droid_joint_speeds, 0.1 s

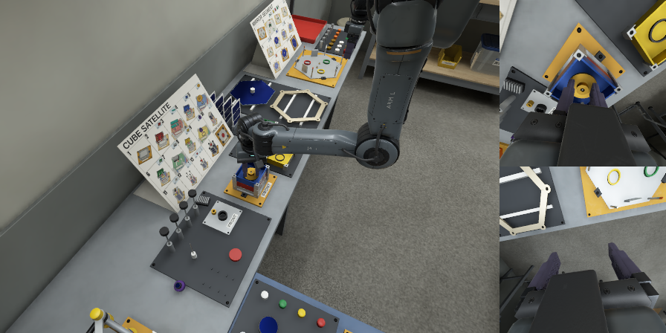R joints -17 102 -45 129 -30 -23 112, 170 -440 215, 0 0 -100, 0 -100 0, 94. L joints -15 4 7 98 -39 -81 -27, 318 270 73, -1 1 -100, -87 -50 0, 30. Torso joints 707. Base. Camera 47 858 862, 28 -59 -76, -90 -43 0

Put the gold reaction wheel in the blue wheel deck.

[0.00, 0.00, 0.00, -0.01, 0.00, 0.00, 0.00, 0.00, -0.02, -0.21, 0.19, 0.24, -0.15, -0.27, -0.07, 0.68, 0.001, 0.000, 0.000, 0.00]
